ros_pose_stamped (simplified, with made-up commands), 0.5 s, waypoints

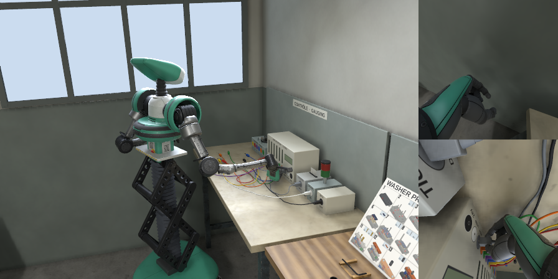R 501 -443 53, 91 39 -11, -17 12 -98, 0, tips 6 39 122, 16 63 126, 6 45 63, -10 43 56, -22 42 51. L 280 365 100, 57 15 -80, 27 -96 2, 13, tips 15 -27 125, 15 -66 125, 6 -43 74, -10 -40 66, -22 -39 60. Base. Camera -903 -1726 850, 55 78 -30, 81 -59 -5
right_pose: {position: {x: 0.5007, y: -0.4428, z: 0.0530}, orientation: {x: -0.582, y: 0.464, z: -0.315, w: 0.589}}
right_gripper: {position: 0.0000}
right_thumb: {thumb_x: 0.0063, thumb_y: 0.0388, thumb_z: 0.1222}
right_index: {index_x: 0.0159, index_y: 0.0630, index_z: 0.1262}
right_middle: {middle_x: 0.0063, middle_y: 0.0447, middle_z: 0.0628}
right_ring: {ring_x: -0.0098, ring_y: 0.0433, ring_z: 0.0563}
right_little: {little_x: -0.0218, little_y: 0.0421, little_z: 0.0506}
left_pose: {position: {x: 0.2803, y: 0.3645, z: 0.1002}, orientation: {x: -0.941, y: -0.132, z: -0.310, w: 0.034}}
left_gripper: {position: 0.0127}
left_thumb: {thumb_x: 0.0148, thumb_y: -0.0273, thumb_z: 0.1248}
left_index: {index_x: 0.0151, index_y: -0.0665, index_z: 0.1254}
left_middle: {middle_x: 0.0065, middle_y: -0.0434, middle_z: 0.0740}
left_ring: {ring_x: -0.0100, ring_y: -0.0404, ring_z: 0.0657}
left_little: {little_x: -0.0216, little_y: -0.0392, little_z: 0.0596}
base: {forward: 0.0000, left: 0.0000, turn_left: 0.000}

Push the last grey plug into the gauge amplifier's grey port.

right_pose: {position: {x: 0.5099, y: -0.4468, z: 0.0577}, orientation: {x: -0.572, y: 0.470, z: -0.309, w: 0.597}}
right_thumb: {thumb_x: 0.0193, thumb_y: 0.0731, thumb_z: 0.1044}
right_index: {index_x: 0.0232, index_y: 0.0221, index_z: 0.1039}
right_middle: {middle_x: 0.0062, middle_y: 0.0448, middle_z: 0.0627}
right_ring: {ring_x: -0.0099, ring_y: 0.0434, ring_z: 0.0562}
right_little: {little_x: -0.0215, little_y: 0.0421, little_z: 0.0504}
left_pose: {position: {x: 0.2816, y: 0.3644, z: 0.0999}, orientation: {x: -0.941, y: -0.132, z: -0.310, w: 0.034}}
left_thumb: {thumb_x: 0.0150, thumb_y: -0.0273, thumb_z: 0.1243}
left_index: {index_x: 0.0150, index_y: -0.0664, index_z: 0.1254}
left_middle: {middle_x: 0.0064, middle_y: -0.0434, middle_z: 0.0741}
left_ring: {ring_x: -0.0100, ring_y: -0.0404, ring_z: 0.0654}
left_little: {little_x: -0.0213, little_y: -0.0392, little_z: 0.0593}
base: {forward: 0.0001, left: 0.0000, turn_left: 0.000}
